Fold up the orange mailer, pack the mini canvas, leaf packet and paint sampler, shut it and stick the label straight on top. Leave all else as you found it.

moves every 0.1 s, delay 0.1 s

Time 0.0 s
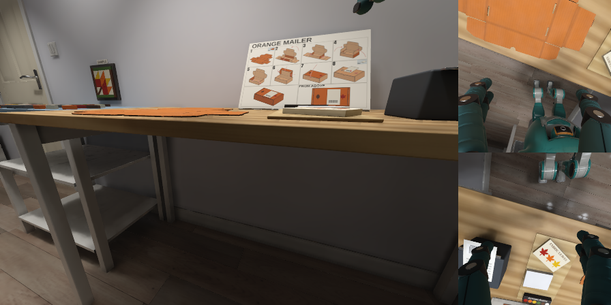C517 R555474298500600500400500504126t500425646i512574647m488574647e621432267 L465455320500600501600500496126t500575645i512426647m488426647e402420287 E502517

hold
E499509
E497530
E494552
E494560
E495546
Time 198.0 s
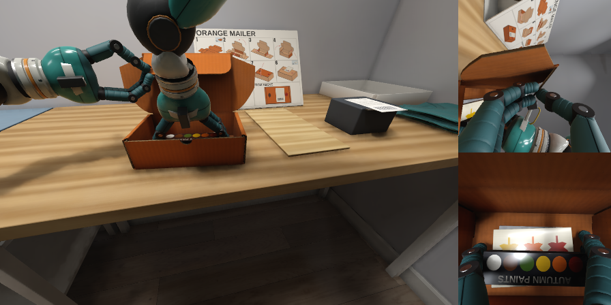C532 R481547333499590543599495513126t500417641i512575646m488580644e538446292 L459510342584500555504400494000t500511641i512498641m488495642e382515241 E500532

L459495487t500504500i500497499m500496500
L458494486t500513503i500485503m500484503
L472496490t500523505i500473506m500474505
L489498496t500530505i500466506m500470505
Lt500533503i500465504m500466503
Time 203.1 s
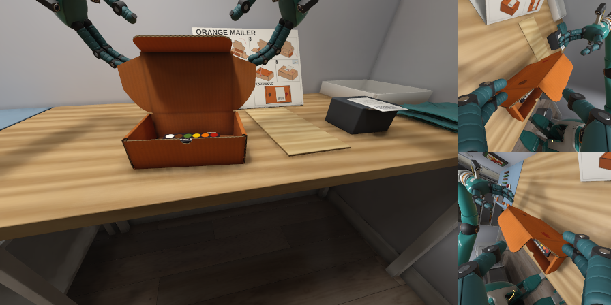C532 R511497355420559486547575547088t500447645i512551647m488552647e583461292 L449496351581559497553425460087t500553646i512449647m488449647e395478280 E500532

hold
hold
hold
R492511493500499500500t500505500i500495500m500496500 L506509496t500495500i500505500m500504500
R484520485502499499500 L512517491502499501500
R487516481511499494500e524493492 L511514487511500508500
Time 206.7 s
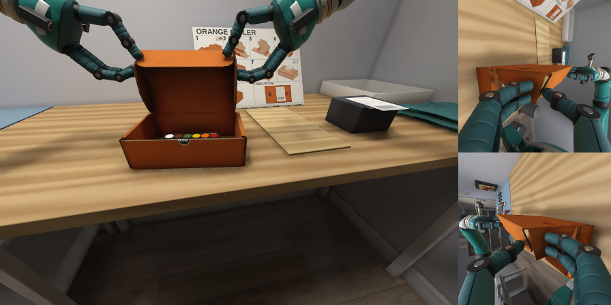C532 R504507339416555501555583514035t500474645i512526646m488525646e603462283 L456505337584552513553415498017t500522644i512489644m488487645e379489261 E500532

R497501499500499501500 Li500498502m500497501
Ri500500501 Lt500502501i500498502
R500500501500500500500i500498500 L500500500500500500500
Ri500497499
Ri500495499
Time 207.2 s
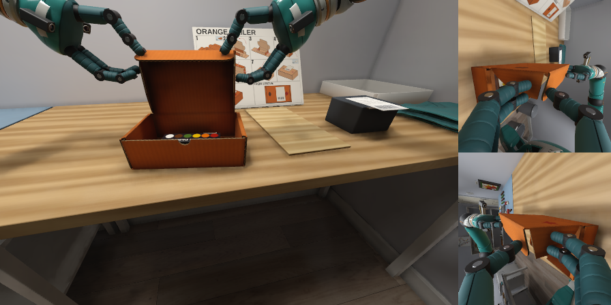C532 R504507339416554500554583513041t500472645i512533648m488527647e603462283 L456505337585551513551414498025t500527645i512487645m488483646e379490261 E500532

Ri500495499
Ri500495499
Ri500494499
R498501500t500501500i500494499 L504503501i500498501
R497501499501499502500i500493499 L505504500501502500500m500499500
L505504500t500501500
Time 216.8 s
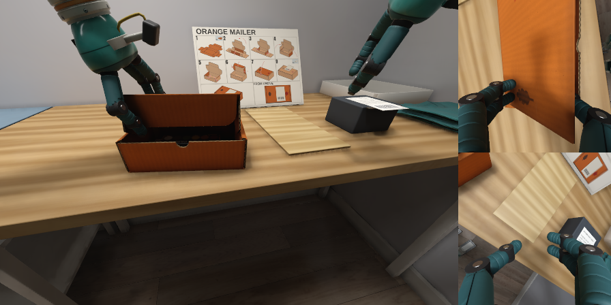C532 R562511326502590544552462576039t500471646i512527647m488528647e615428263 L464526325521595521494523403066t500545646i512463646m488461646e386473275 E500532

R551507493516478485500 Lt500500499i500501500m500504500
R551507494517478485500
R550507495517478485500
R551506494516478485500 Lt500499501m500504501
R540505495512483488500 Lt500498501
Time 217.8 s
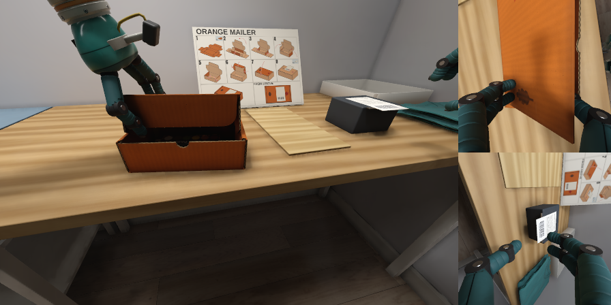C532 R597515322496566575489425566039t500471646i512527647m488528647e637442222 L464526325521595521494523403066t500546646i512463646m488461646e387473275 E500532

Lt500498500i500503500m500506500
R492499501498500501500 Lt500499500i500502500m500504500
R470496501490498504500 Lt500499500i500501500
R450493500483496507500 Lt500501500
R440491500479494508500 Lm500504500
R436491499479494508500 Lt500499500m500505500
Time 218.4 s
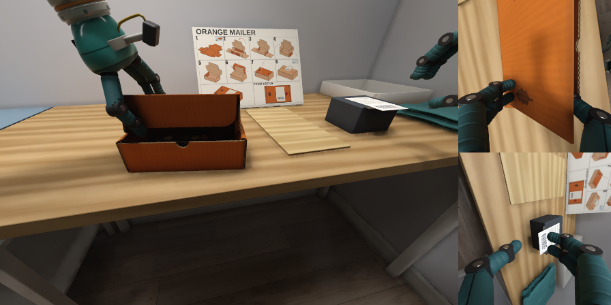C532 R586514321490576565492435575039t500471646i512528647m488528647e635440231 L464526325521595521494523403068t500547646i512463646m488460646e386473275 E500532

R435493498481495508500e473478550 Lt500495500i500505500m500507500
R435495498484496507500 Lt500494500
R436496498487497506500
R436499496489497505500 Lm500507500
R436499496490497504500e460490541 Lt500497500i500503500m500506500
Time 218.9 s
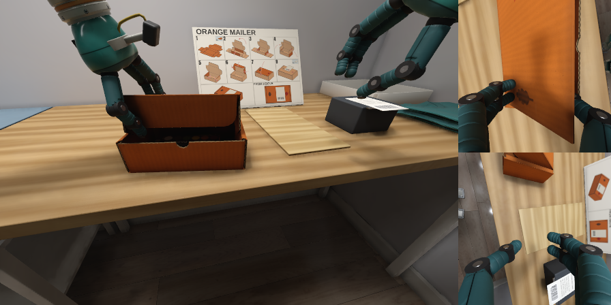C532 R550511320475590536491461592039t500471646i512528647m488528647e621430257 L464526325521595521494523403067t500546646i512463646m488461646e387473275 E500532

R436499496490498504500e458492538 Lt500498500m500505500
R438500497492498504500e457495534 Lt500499500i500502500
R441502498493498504500e458499530 Li500501500m500504500
R447505499e458501526 Lt500500499
R455511499498500501500e462504522 Lt500499500
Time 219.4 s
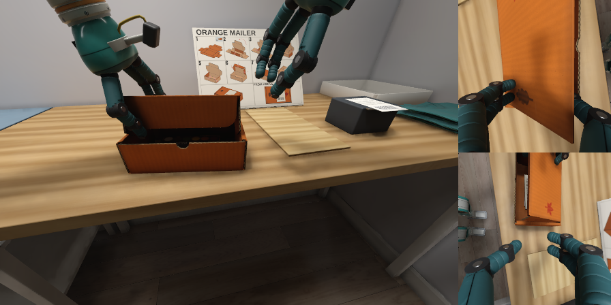C532 R515511318468593519489476597039t500471646i512528647m488528647e597427277 L464526325521595521494523403067t500546646i512463646m488461646e387473274 E500532

R467514504e470507516
R480519508e479511513 Lt500496500i500505500m500506500
R491519509e488511509 Lt500494500i500506500m500508500
R498517507e494510506
R500509505 Li500504500
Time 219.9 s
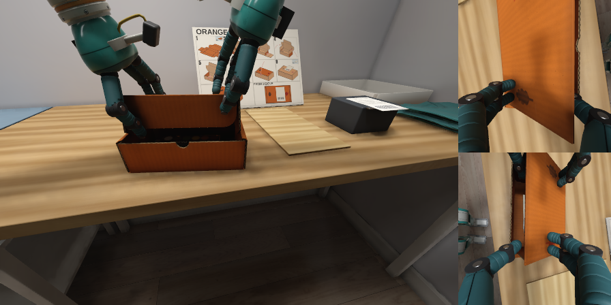C532 R500519320467593518490478597039t500471646i512528647m488528647e582431287 L464526325521595521494523403068t500547645i512463646m488461646e387473275 E500532

Lt500497500m500507500
R501502500 Lt500498500i500502500m500505500
Lt500499500
Lt500499500i500501500m500504500
Lt500501500
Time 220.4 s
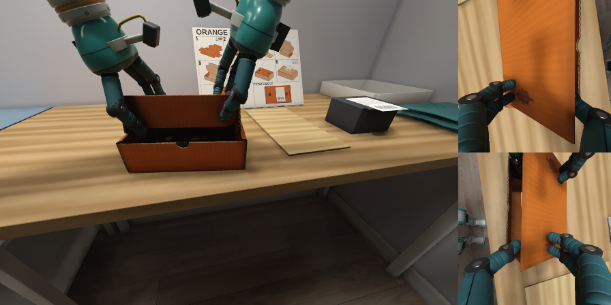C532 R500522321467593518490477597040t500471646i512528647m488528647e582433287 L464526325521595521494523403066t500546645i512463646m488461646e387473275 E500532

hold
hold
Lt500496500i500504500m500506500
R500500501499500500500t500501500 Lm500505500
R500501503495500500500 L500502499t500499500i500501500m500502500
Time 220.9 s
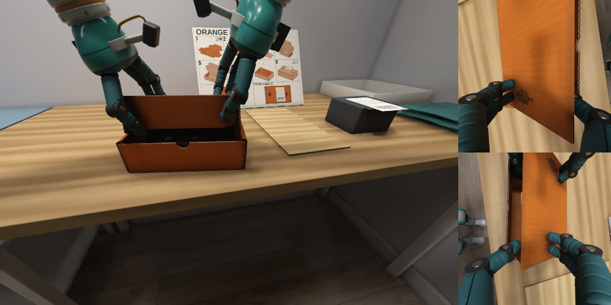C532 R500522321467593518490477597040t500470646i512528647m488528647e582433287 L464526325521595521494523403069t500548645i512463646m488461646e387473275 E500532

R500502505493500499500 L500499497499500500500t500501500i500499500m500499500
R499502503495500500500t500502499m500499499 L500494491503500500500t500503500i500498500m500498500
R499503501499500500500 L501489485508500500500t500505500i500497500m500497500
R500505499503500500500t500504499m500497500 L501484482508500501500t500506500i500493500m500493500
R500508497507500500500i500498500m500497500 L501483482504500501500t500503500i500490500m500492500
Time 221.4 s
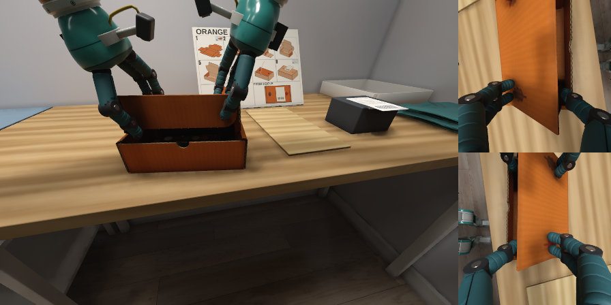C532 R500522322467594512490484598043t500469646i512528647m488530646e582435288 L464523322521594527494529404073t500550645i512461646m488459646e384471272 E500532

R500510496509500500500t500507498i500496499m500495499 L503488486498498500500t500499500
R500511495510500500500t500507499 L506496489492497500500
R500512495510500501500 L507500491491497501500m500498501
R500511496508500501500t500505499e496496500 L505501493492497501500
R499507497504500500500 L502501496
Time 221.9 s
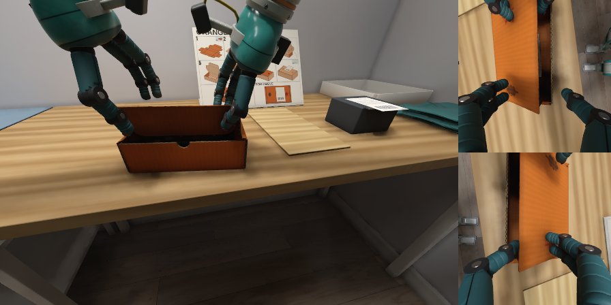C532 R500525320467590528490467594040t500471645i512525646m488531646e581432287 L466519314519595523497524403083t500551645i512452646m488451646e385469273 E500532

R499504499501500500500
hold
hold
L502504496491499499500
R499501498 L503507491484499498500
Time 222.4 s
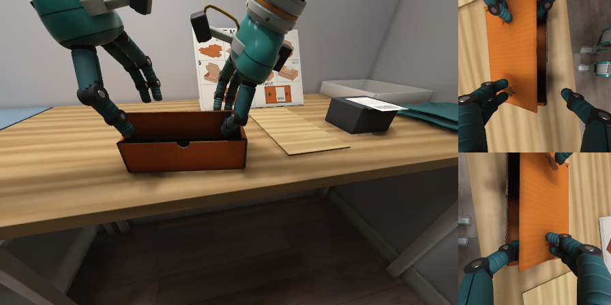C532 R500527320467589532490463592040t500471645i512525646m488531646e579431287 L466519312518596520499520402083t500551645i512451646m488450647e385469274 E500532

R500496491503500500500 L502505493487500499500
R503490483506500500500 L501503496493500499500
R516480485502500501500t500505499i500498500 L501503496495500499500m500501500
R531473492496499500500i500498500m500496500e530475476 L500504496495500500500e501502501
R546475501493499500500t500497501i500504501m500502501e539476470 L500507497492500500500m500504500e503502503
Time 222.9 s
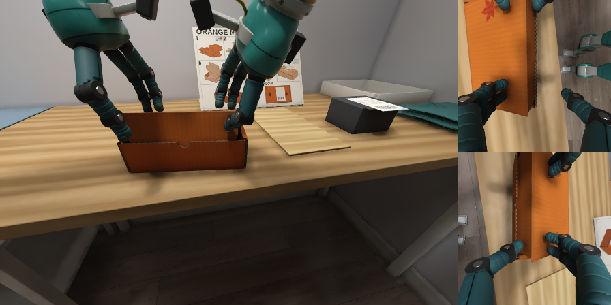C532 R503522315466587536490459591033t500475644i512524646m488526645e584428285 L468521309520598502500502400085t500551645i512451646m488447646e388471276 E500532

R556482508493500500500e546487467 L500511496490500499500m500506500
R562488511497501498500t500496501 L500514497490500498500
R546494507 L500511499492500499500m500506501
R519499502
R502501501500500499500
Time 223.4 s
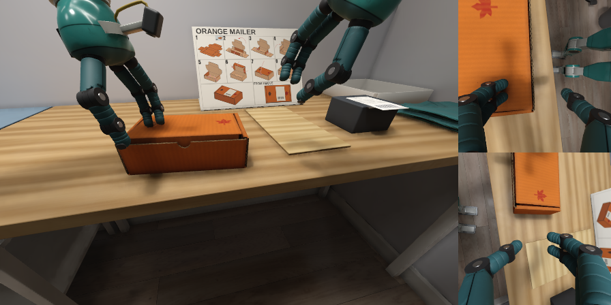C532 R530512317468590529490466594039t500472645i512527647m488528646e607422268 L467524307522597487500487401083t500551645i512451646m488450646e389473277 E500532

L499502499
hold
hold
R500500500 L500500500500500500500
Lm500502500
hold
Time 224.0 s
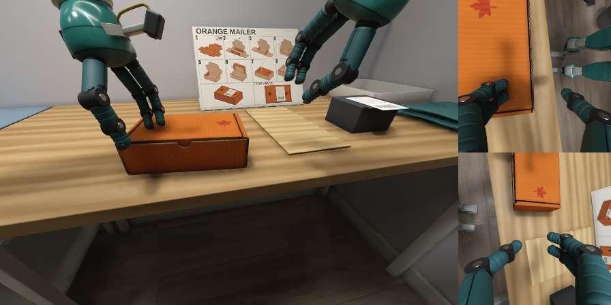C532 R531512317469590529490466594039t500472645i512527647m488528646e607423268 L468525307522597487499487401082t500551645i512451646m488452647e390473278 E500532

hold
Lm500498500
R517499502502501499500 L500501500499500500500
R551498506507502497500 L500503500498499500500
R573497508510502495500 L500505499498499500500m500497500
R573499507511503495500 L500504499498499500500
R565501507511503495500e537526455
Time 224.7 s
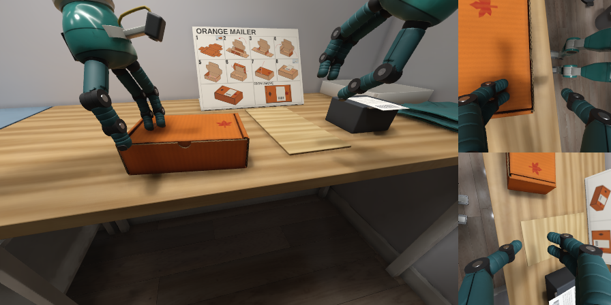C532 R550511320473589538490459590039t500472645i512527647m488528646e620426256 L468525307522596485500485401082t500551645i512451646m488452647e390473278 E500532

R561503509512503494500 Lm500498500
R561505510514504493500
R559508510516504493500
R558509510517505493500 Lm500497500
R558509511517505492500
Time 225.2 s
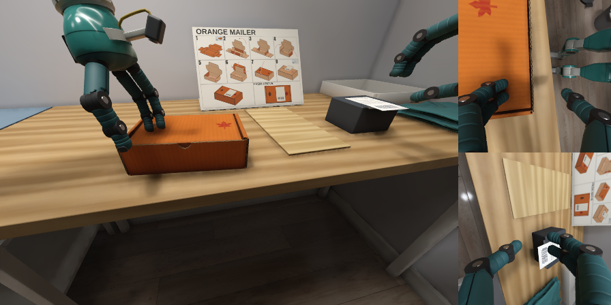C532 R584513325485579560489438578039t500471645i512527647m488528646e634438233 L468526307522596485501484401082t500551645i512451646m488451646e390474278 E500532

R546507509514503493500
R523504504
hold
hold
Lm500497500
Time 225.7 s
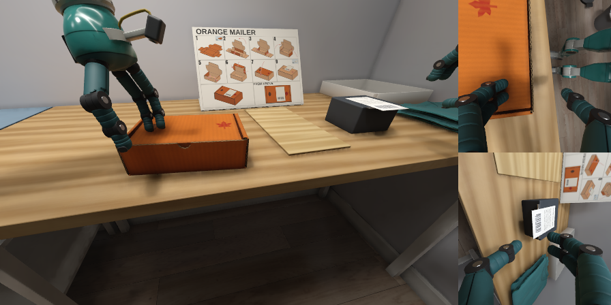C532 R604516328494567574487426566039t500471645i512527647m488528646e637442225 L468526307522596485501484401083t500551645i512451646m488451646e390474278 E500532

hold
R500501502t500503500i500497500m500497500
R498512510t500504500i500495500m500495500 Lm500496500
R496525520t500504500i500495500
R494529524t500504500i500495500m500495500e493508538
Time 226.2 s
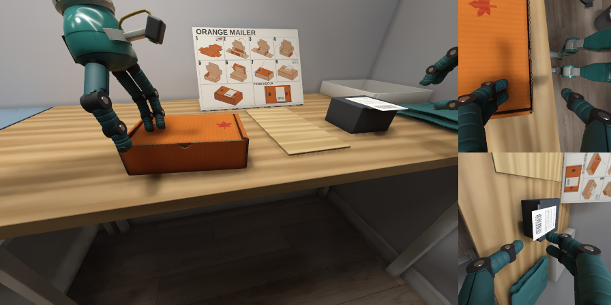C532 R603520331494567574487426566033t500474645i512524647m488525646e636442229 L468526307522596485501484401083t500551645i512451646m488450646e390474278 E500532

R495525523500501500500i500498500m500498500e494513532
R496517519t500510497i500492498m500493498e496511522 L500501500
R497508516t500502500i500498500m500499500e495506517 Lm500497501
R497505514t500507498i500494498m500494499
R497504513t500497502i500503501m500501501
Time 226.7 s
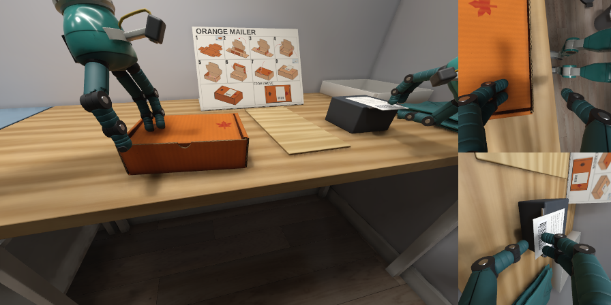C532 R601529342494567574487426566020t500481644i512518646m488519646e633446244 L468526307522596485501484401083t500551645i512451646m488450647e390473278 E500532

R498503508
R500501503 Lm500498500
hold
Rt500499500
Rt500504500i500497500m500497500
Rt500506500i500495500m500496500
Ri500495500m500496500 Lm500498499
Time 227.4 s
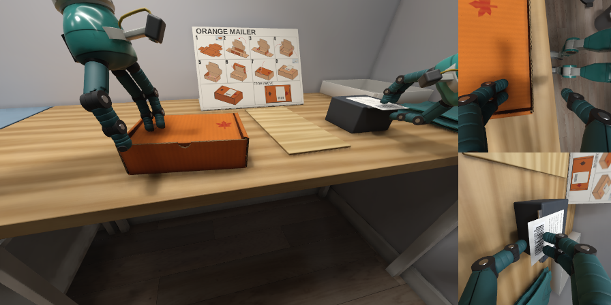C532 R600530345495567574487426566023t500480646i512520647m488519646e632447248 L468525307522596485501484401083t500551645i512451646m488450647e390473278 E500532

Rt500506500i500495500m500496500
Rt500506500i500495500m500496500
Rt500506500i500495500m500496500
Rt500506500i500495500m500495500
Rt500506500i500499500m500495500 Lm500499500
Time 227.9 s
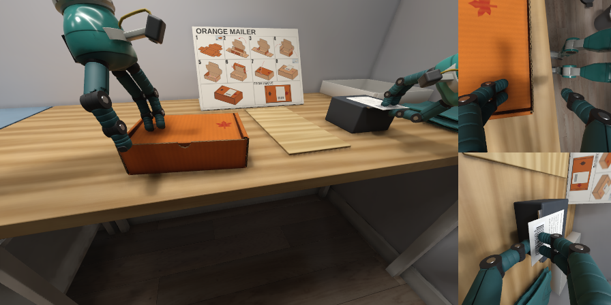C532 R600530345495567574487426566007t500489646i512513647m488513646e632447248 L468526307522596485501484401083t500551645i512451646m488450646e390474278 E500532

Rt500500499m500495500
Rt500503499i500496499m500499500
Rt500506497i500494498m500497498
Rt500510496i500492497m500495497 Lm500500501
Rt500510496i500491497m500493497
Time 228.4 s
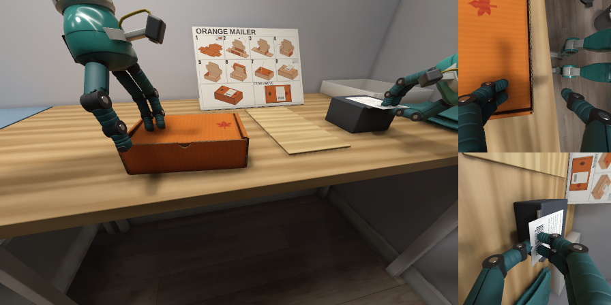C532 R600530345495566575487425565003t500491646i512513647m488511647e632447247 L468526307522596485501484401083t500551645i512451646m488450646e390474278 E500532

Rt500507496
Rt500506497i500490496
hold
hold
Ri500491497
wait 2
R500493496 L500484501t500492500i500509501m500507500
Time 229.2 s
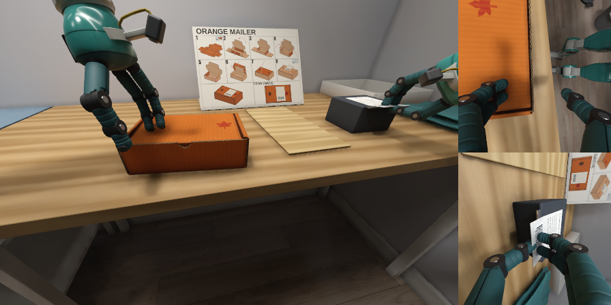C532 R600530345494566575487425565000t500494645i512512647m488510646e632447247 L468526307522596485501484401083t500551645i512451646m488450647e390474278 E500532

R501482491 L501469503499497500500t500488500i500513501m500512500
R503469483 L505466510500487502500i500513500
R502461480t500505498i500495498m500495498 L509474516500477505500t500493500i500512500m500512500
R492463480 L512483521499472507500t500492500i500510500m500512500
R479470480501500500500 L512491524499470507500t500490500i500505500m500510500
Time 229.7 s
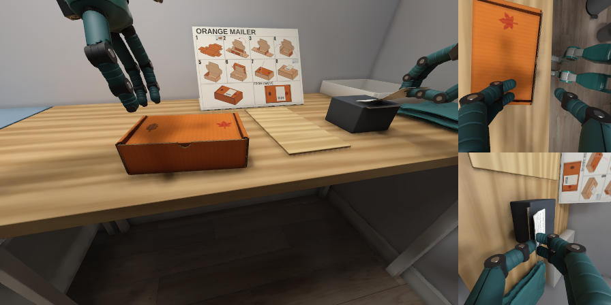C532 R601517339495566575487425565000t500495644i512508646m488509646e634442237 L470513311521597489520484403059t500539646i512465647m488462647e393467281 E500532

R463481482502501501500 L512494525500469507500t500495500i500504500m500505500
R450492486503502501500 L512493525500469507500t500495500m500503500
R445498488 L512493525500469507500t500495499i500505499m500504499
R445500488502501500500e485495539 L512494525500469507500t500497500i500501500m500501500
R445499487503501500500 L513494524500469507500t500499500
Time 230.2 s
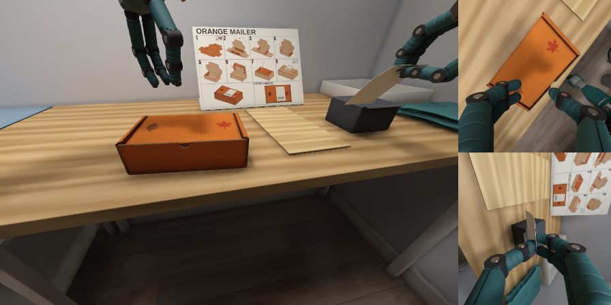C532 R580508330496564577489423563000t500495644i512508646m488509646e633440239 L476508325512599497572489431041t500530645i512472647m488472647e405462288 E500532

R445498487503501501500 L513494524500469507500
R449500488502502501500 L511495522500471507500
R453500490502502501500e465494548 L510495520500474506500
R453500490e446474549 L508496515500481504500
R450499490502501500500e436471547 L503498507500491502500
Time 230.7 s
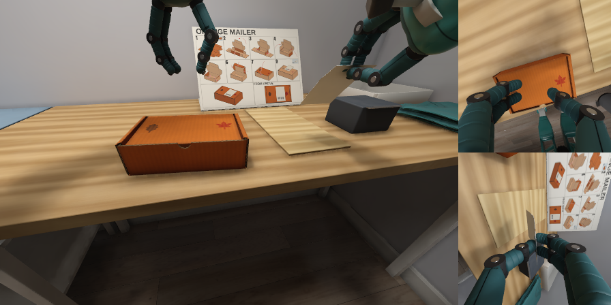C532 R551507324497560580492420559000t500495644i512508646m488509646e619439265 L482505337500600500598500480039t500528645i512472647m488472647e422458294 E500532

R449499491503502500500e435488543
R451503493502502500500e440502536 Le498499500
R454503497502501500500e446506528
R455501499502501501500e449506521
R456506499501501501500t500505498m500494497e451510517
